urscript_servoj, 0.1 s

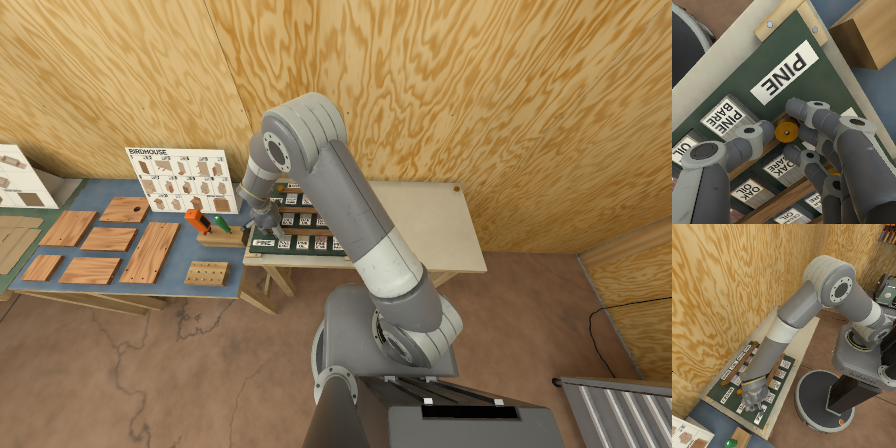R joints -42 46 7 102 -20 33 3, 447 424 69, 6 6 -100, 70 71 9, 27, tips 0 -23 176, 30 11 178, 0 27 178, -30 11 178. Torso joints 867. Base. Camera 7 158 879, 50 1 -87, 1 -100 0
servoj([-0.7311, 0.8026, 0.1287, 1.7736, -0.3490, 0.5687, 0.0525])
rq_move(210)
set_thumb([0.000, -0.023, 0.176])
set_index([0.030, 0.011, 0.178])
set_middle([0.000, 0.027, 0.178])
set_ring([-0.030, 0.011, 0.178])
set_torso([0.867])
set_base([0.000, 0.000, 0.0000])

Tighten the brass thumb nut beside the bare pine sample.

servoj([-0.7311, 0.8025, 0.1283, 1.7739, -0.3494, 0.5672, 0.0525])
rq_move(236)
set_thumb([0.000, -0.017, 0.174])
set_index([0.030, 0.009, 0.177])
set_middle([0.000, 0.023, 0.177])
set_ring([-0.030, 0.008, 0.177])
set_base([0.000, 0.000, -0.0003])
